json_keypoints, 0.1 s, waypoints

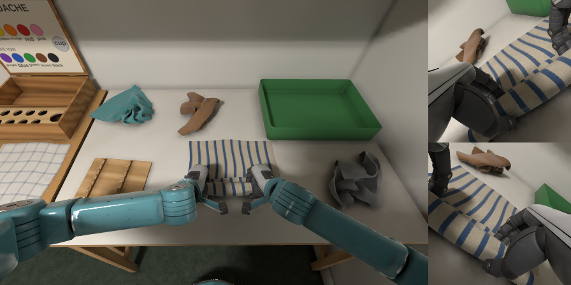R 420 -113 17, 9 16 -98, 100 1 9, 34, tips 15 24 124, 21 72 125, 4 73 126. L 419 27 17, 9 -15 -98, -100 -1 -9, 34, tips 15 -24 124, 21 -72 125, 4 -74 125. Base. Head 0 52. Camera 136 0 596, 62 0 -78, 0 -100 0
{"right": {"points": [409.4, -131.7, 135.4, 393.0, -113.3, 14.9, 446.7, -112.8, 19.7], "thumb": [15.3, 23.7, 124.2], "index": [20.9, 71.9, 125.2], "middle": [4.1, 73.3, 125.6]}, "left": {"points": [408.4, 45.6, 134.8, 392.1, 26.9, 14.3, 446.1, 27.5, 19.1], "thumb": [15.3, -23.9, 124.0], "index": [21.1, -71.9, 125.2], "middle": [4.3, -74.2, 125.1]}, "base": [0.0, 0.0, 0.000], "head": [0.000, 0.901]}

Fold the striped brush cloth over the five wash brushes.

{"right": {"points": [409.5, -131.8, 133.5, 399.7, -113.4, 13.7, 439.3, -113.0, 17.1], "thumb": [15.4, 29.6, 123.0], "index": [21.3, 68.2, 124.2], "middle": [4.2, 69.8, 125.1]}, "left": {"points": [407.7, 46.0, 134.2, 399.0, 27.7, 14.3, 437.9, 28.1, 17.8], "thumb": [15.5, -28.9, 123.3], "index": [21.4, -67.2, 124.4], "middle": [4.3, -73.6, 124.0]}, "base": [-0.1, 0.2, 0.000], "head": [0.000, 0.909]}
